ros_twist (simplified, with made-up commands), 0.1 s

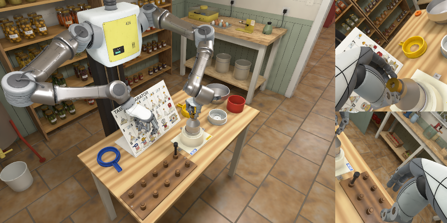R 546 -235 281, 0 0 -100, 90 43 1, 48, tips 13 19 134, 25 83 135, 7 83 135, -11 43 71. L 576 88 190, 0 -1 -100, 92 -39 0, 26, tips 15 -29 134, 26 -72 135, 7 -71 135, -11 -45 61. Base. Camera 1123 -688 971, -54 56 -63, 72 69 -1

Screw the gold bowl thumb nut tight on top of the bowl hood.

right_twist: {linear: {x: 0.000, y: 0.000, z: 0.000}, angular: {x: 0.00, y: 0.00, z: 0.00}}
right_gripper: {position: 0.048}
right_thumb: {thumb_x: 0.000, thumb_y: 0.000, thumb_z: 0.000}
right_index: {index_x: 0.000, index_y: 0.000, index_z: 0.000}
right_middle: {middle_x: 0.000, middle_y: 0.000, middle_z: 0.000}
right_ring: {ring_x: 0.000, ring_y: 0.000, ring_z: 0.000}
left_twist: {linear: {x: -0.005, y: 0.002, z: -0.002}, angular: {x: 0.02, y: 0.05, z: -1.98}}
left_gripper: {position: 0.012}
left_thumb: {thumb_x: 0.010, thumb_y: -0.018, thumb_z: -0.002}
left_index: {index_x: 0.000, index_y: 0.000, index_z: 0.000}
left_middle: {middle_x: 0.000, middle_y: 0.000, middle_z: 0.000}
left_ring: {ring_x: 0.000, ring_y: -0.014, ring_z: 0.002}
cmd_vel: {linear: {x: 0.000, y: 0.000}, angular: {z: 0.00}}
